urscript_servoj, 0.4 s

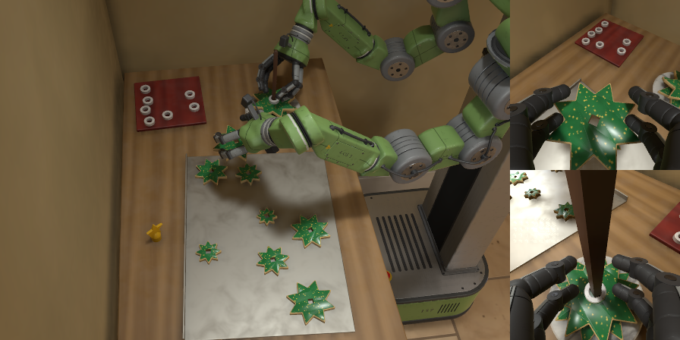R joints 6 -22 61 95 79 -120 95, 523 -89 952, 51 56 -65, 74 -67 0, 37, tips 18 -27 146, 18 27 147, -18 28 147, -18 -27 146. L joints 10 8 70 52 84 -120 88, 647 125 1029, 47 -60 -64, -79 -62 0, 63, tips 18 44 147, 18 -35 146, -18 -45 147, -18 44 147. Torso joints 607. Base. Camera 720 1025 2013, -8 -62 -78, -99 12 1
servoj([0.1063, -0.3917, 1.0664, 1.6653, 1.3815, -2.0930, 1.6560]) # right
rq_move(179) # right
set_thumb([0.018, -0.027, 0.146]) # right
set_index([0.018, 0.027, 0.147]) # right
set_middle([-0.018, 0.028, 0.147]) # right
set_ring([-0.018, -0.027, 0.146]) # right
servoj([0.1740, 0.1357, 1.2193, 0.9069, 1.4675, -2.1008, 1.5302]) # left
rq_move(128) # left
set_thumb([0.018, 0.044, 0.147]) # left
set_index([0.018, -0.035, 0.146]) # left
set_middle([-0.018, -0.045, 0.147]) # left
set_ring([-0.018, 0.044, 0.147]) # left
set_torso([0.607])
set_base([0.000, 0.000, 0.0000])

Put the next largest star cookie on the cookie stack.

servoj([0.2084, -0.4769, 1.1968, 1.6807, 1.5412, -2.2395, 1.7293]) # right
set_middle([-0.018, 0.027, 0.147]) # right
servoj([0.1048, 0.1446, 1.3304, 0.8569, 1.5695, -2.2171, 1.6251]) # left
set_thumb([0.018, 0.043, 0.147]) # left
set_index([0.018, -0.035, 0.147]) # left
set_middle([-0.018, -0.039, 0.147]) # left
set_ring([-0.018, 0.038, 0.147]) # left
set_base([0.000, 0.000, 0.0001])
